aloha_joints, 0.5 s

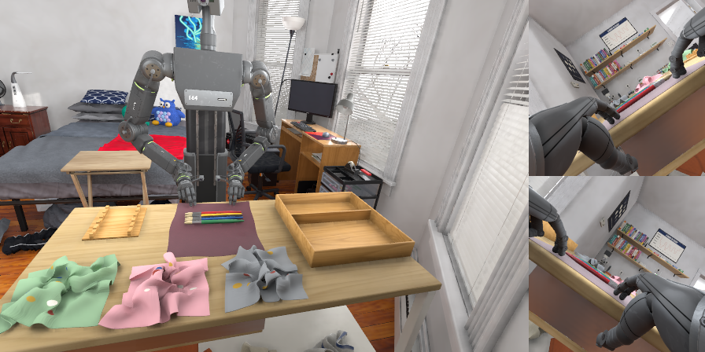R joints -19 26 -51 97 -96 -46 120, 323 -72 -12, 63 18 -75, 77 0 64, 61, tips 12 3 105, 20 76 105, 5 77 105, -8 34 55, -17 33 50. L joints -23 22 -43 97 -102 -39 122, 330 78 -12, 63 -17 -75, -76 0 -64, 61, tips 13 -3 105, 20 -76 106, 5 -76 105, -8 -34 56, -18 -32 50. Torso joints 821. Base. Camera 1273 -71 499, -89 26 -37, 25 96 8
[-0.406, 0.384, -0.743, 1.693, -1.779, -0.679, 2.122, 0.75, 0.013, -0.003, 0.105, 0.020, -0.076, 0.106, 0.005, -0.076, 0.105, -0.008, -0.034, 0.056, -0.018, -0.032, 0.050, -0.333, 0.448, -0.885, 1.692, -1.682, -0.796, 2.101, 0.75, 0.012, 0.003, 0.105, 0.020, 0.076, 0.105, 0.005, 0.077, 0.105, -0.008, 0.034, 0.055, -0.017, 0.033, 0.050, 0.821, 0.000, 0.000, 0.000]

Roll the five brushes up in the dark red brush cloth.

[-0.405, 0.386, -0.748, 1.685, -1.786, -0.685, 2.133, 0.75, 0.013, -0.003, 0.105, 0.020, -0.076, 0.106, 0.005, -0.075, 0.105, -0.008, -0.034, 0.056, -0.017, -0.032, 0.050, -0.334, 0.447, -0.887, 1.689, -1.685, -0.798, 2.105, 0.73, 0.012, 0.003, 0.105, 0.020, 0.075, 0.105, 0.005, 0.073, 0.105, -0.008, 0.033, 0.055, -0.017, 0.033, 0.050, 0.821, 0.000, 0.000, 0.000]
